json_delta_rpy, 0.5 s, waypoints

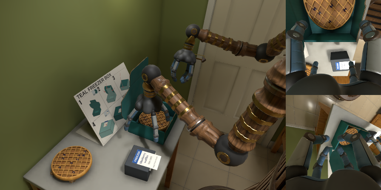R 617 -159 1025, -6 35 -93, 14 93 34, 43, tips 0 -31 179, 32 0 179, 0 31 179, -32 0 179. L 547 202 951, 1 -1 -100, -48 -88 0, 195, tips 0 111 179, 110 0 179, 0 -110 179, -110 0 179. Base. Camera 77 799 1671, 53 -62 -59, -74 -67 4

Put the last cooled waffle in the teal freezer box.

{"right": {"position": {"x": 0.1, "y": -0.1, "z": 0.0}, "thumb": {"thumb_x": 0.0, "thumb_y": -0.2, "thumb_z": 0.0}, "index": {"index_x": 0.4, "index_y": 0.0, "index_z": 0.2}, "middle": {"middle_x": 0.0, "middle_y": -0.2, "middle_z": 0.2}, "ring": {"ring_x": -0.4, "ring_y": 0.0, "ring_z": 0.2}}, "left": {"position": {"x": -34.3, "y": 144.4, "z": -5.5}, "rotation": {"roll": 0.4, "pitch": 0.4, "yaw": 0.2}, "thumb": {"thumb_x": 0.0, "thumb_y": -0.8, "thumb_z": 0.1}, "index": {"index_x": -0.2, "index_y": -0.2, "index_z": 0.2}, "middle": {"middle_x": 0.1, "middle_y": 0.1, "middle_z": 0.1}, "ring": {"ring_x": 0.9, "ring_y": 0.5, "ring_z": 0.2}}, "base": {"forward": 0.0, "left": -0.1, "turn_left": 0.0}}
